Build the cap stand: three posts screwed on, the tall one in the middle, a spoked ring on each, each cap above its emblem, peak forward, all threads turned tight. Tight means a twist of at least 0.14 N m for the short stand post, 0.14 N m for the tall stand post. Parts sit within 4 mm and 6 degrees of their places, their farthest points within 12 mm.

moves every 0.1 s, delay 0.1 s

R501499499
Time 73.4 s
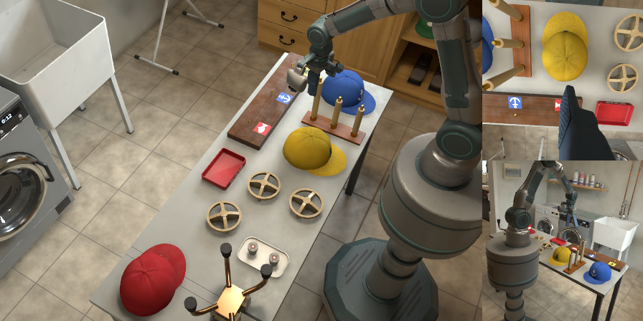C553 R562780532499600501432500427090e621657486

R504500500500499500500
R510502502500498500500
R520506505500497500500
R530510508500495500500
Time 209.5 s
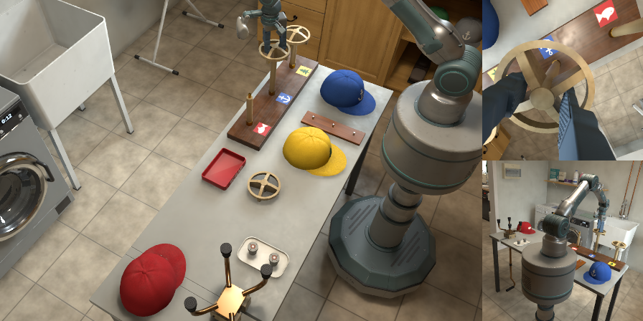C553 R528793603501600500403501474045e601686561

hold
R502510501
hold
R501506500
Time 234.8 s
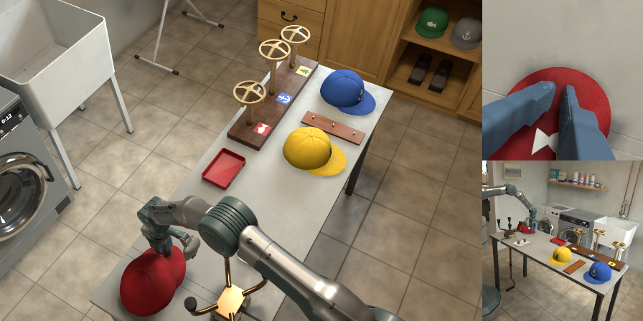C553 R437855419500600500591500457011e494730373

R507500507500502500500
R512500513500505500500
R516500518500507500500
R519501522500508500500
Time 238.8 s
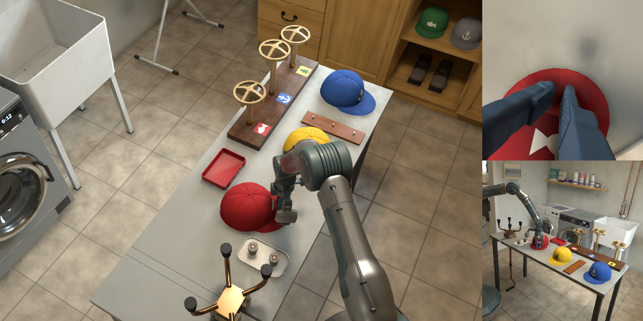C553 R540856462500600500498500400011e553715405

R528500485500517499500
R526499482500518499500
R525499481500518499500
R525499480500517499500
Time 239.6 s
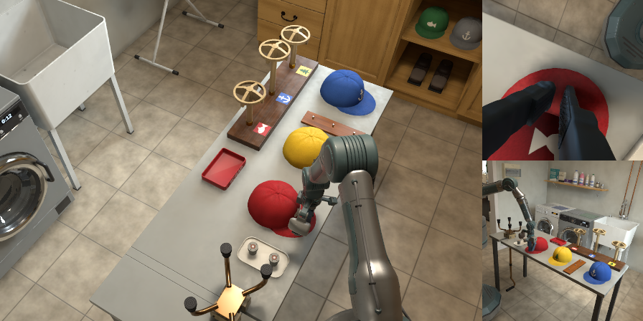C553 R561856449500600501457500410011e566707404

R524500487
R519500490
R512499492
R506499495
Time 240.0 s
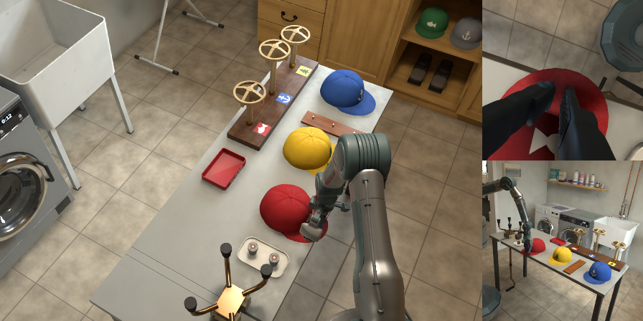C553 R570856444500600500455500411011e571705403

hold
hold
hold
R500497499
R500493499
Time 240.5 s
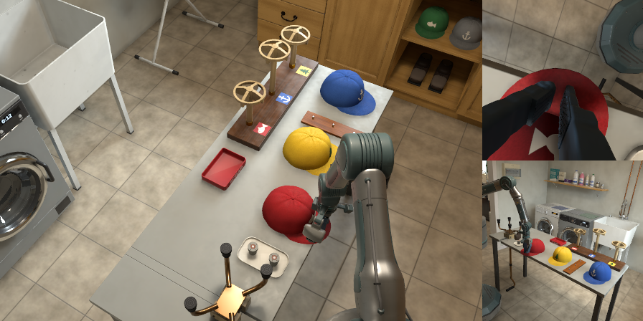C553 R571856443500600500455500411011e571705403

R500483499
R500473499
R499464502
R497459507
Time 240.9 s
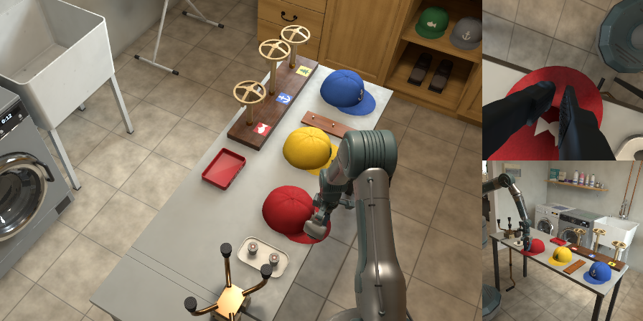C553 R571846444501600500455500411011e571698399

R495458514
R493460521
R491463528
R490465532
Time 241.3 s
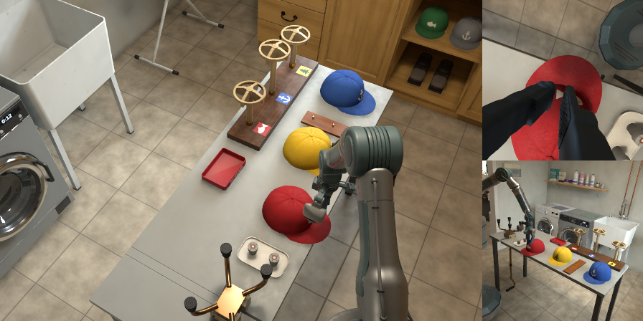C553 R568830452501600500455500411011e569690395

R490468532
R491471528
R493478520
R496486512
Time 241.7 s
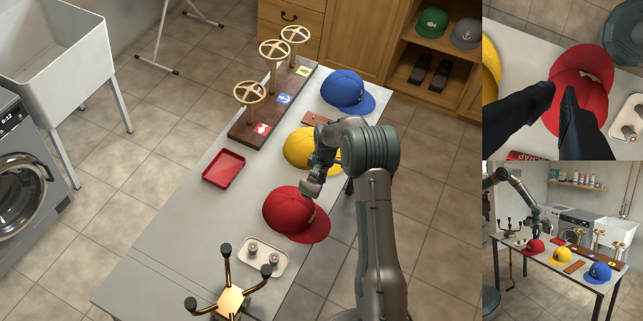C553 R564819464501600499455500411011e568690394

R498493505
hold
hold
hold
hold
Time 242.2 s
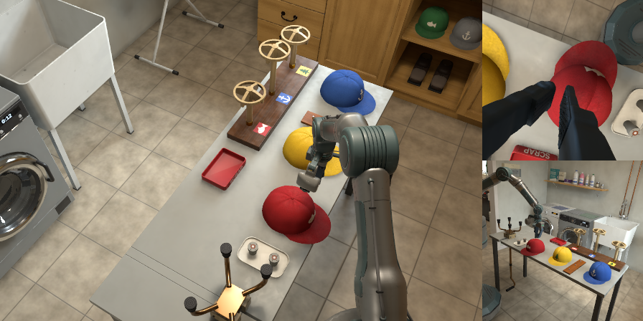C553 R564817466501600500455500411011e568690395

hold
B501494500
B504482500
B507468501
R502500501500501501500 B510456501
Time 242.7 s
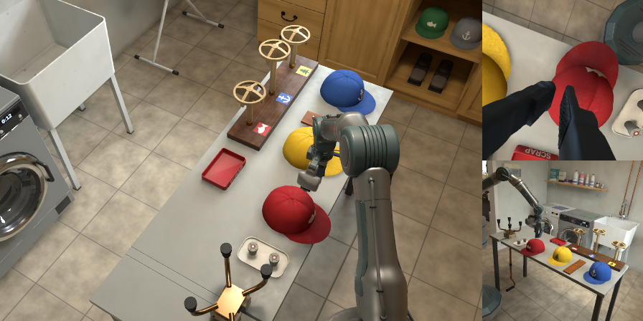C553 R566817469501600500455500411011e571690401

B512446501
R501499499 B514440501
B515437502
B514437502
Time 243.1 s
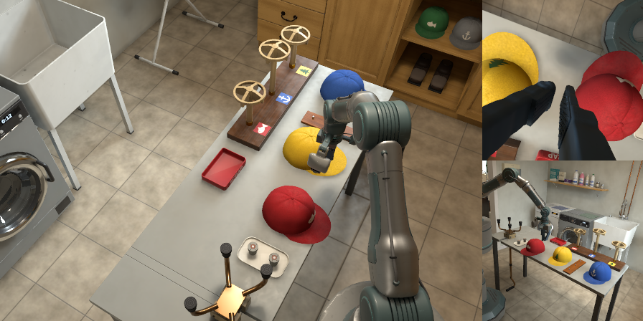C553 R577818490500600500455500411011e582690422

B513440501
B512447501
B510457501
B507469501
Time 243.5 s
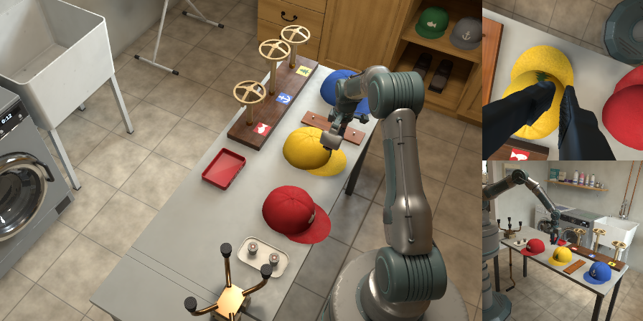C553 R588818511500600500455500411011e593690441

B504482500
hold
hold
hold
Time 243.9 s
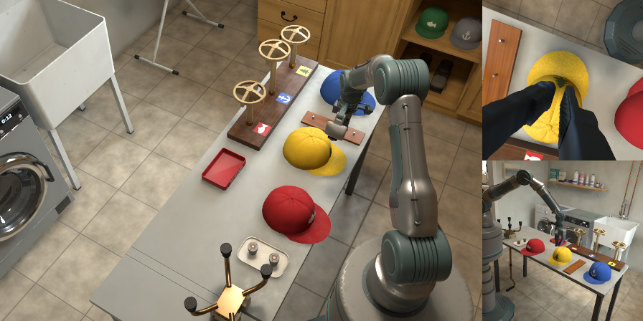C553 R591817517500600500455500411011e595689445

hold
hold
R503502499
R506506498
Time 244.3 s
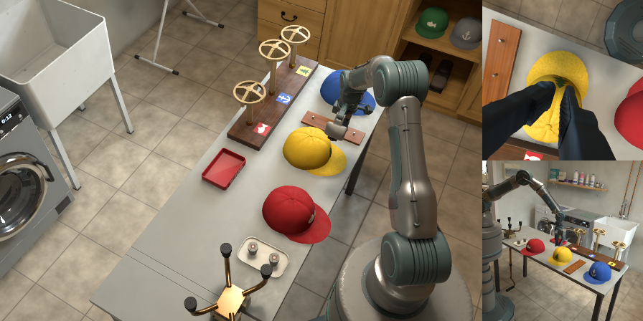C553 R591818517500600500455500411011e595690446

R508513498
R509517499
R506516499
R503511498
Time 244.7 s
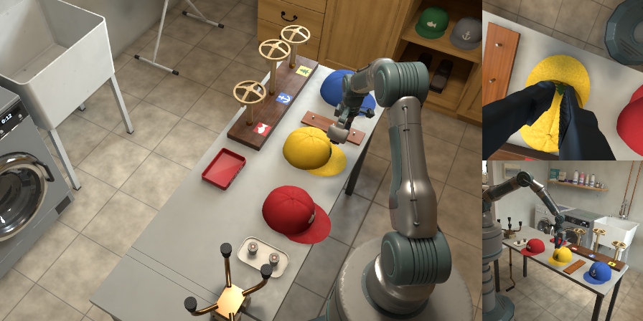C553 R594824517500600500455500411011e597694448

R501505498
hold
hold
hold
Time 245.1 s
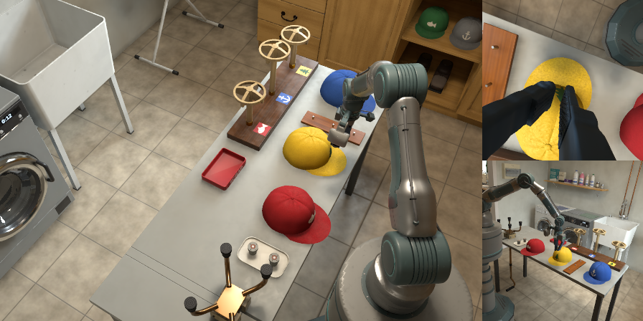C553 R595826517500600500455500411011e597695449

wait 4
R499505498
R499513498
R500526498
R501536498
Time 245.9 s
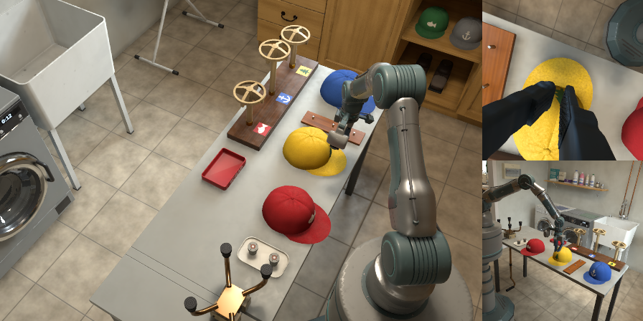C553 R594832516500600500455500411011e597698451

R500540497
R500537498501499500500
R500533498
R500529498
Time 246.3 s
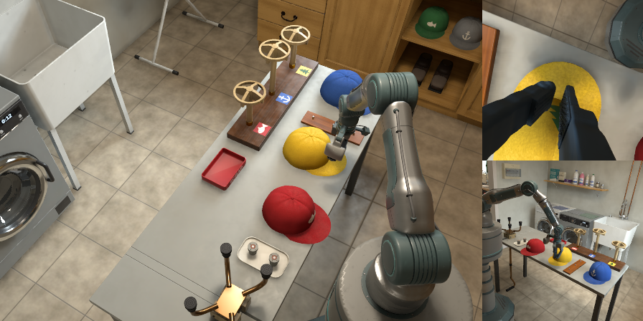C553 R594848516500600500456500410011e597710456

R500522498
R500514498
R500505499
R500500499
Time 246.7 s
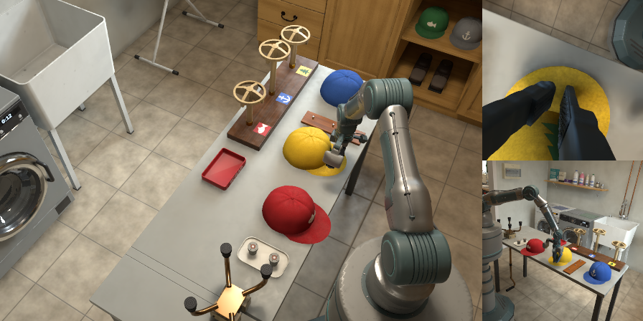C553 R594855516500600500456500410011e596715458

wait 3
R500499499
R501500499
R501500498
R504500496500501500500
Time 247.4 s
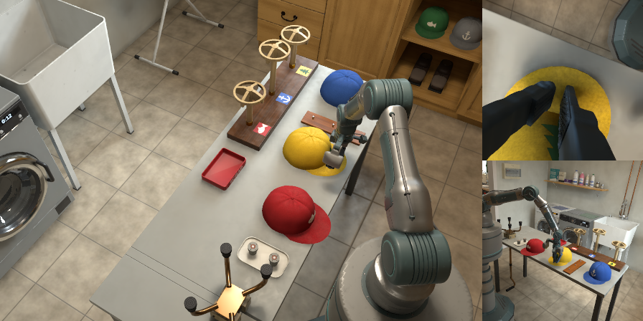C553 R594855516500600500456500410011e597715458

R508500493500503500500
R514500489500504500500
R520500485500504500500
R523499483500503500500
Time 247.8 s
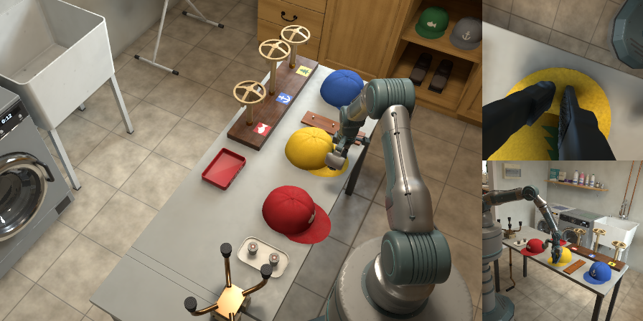C553 R598856513500600500453500412011e600713457

R524500484
R521500487
R516500490
R509500493
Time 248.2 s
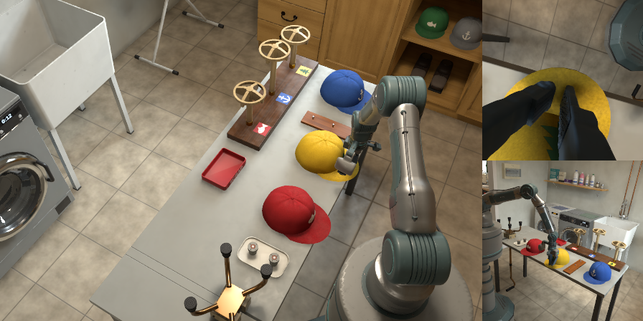C553 R607856508500600500451500413011e605711456

hold
hold
hold
R500497498
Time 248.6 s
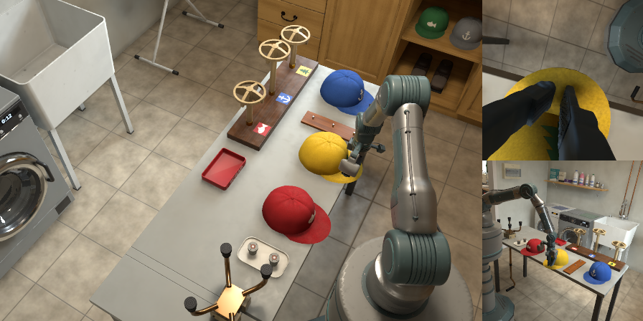C553 R609856507500600500451500413011e606711456

R500492498
R499481500500501500500
R498471503500502500500
R496460508500504500500
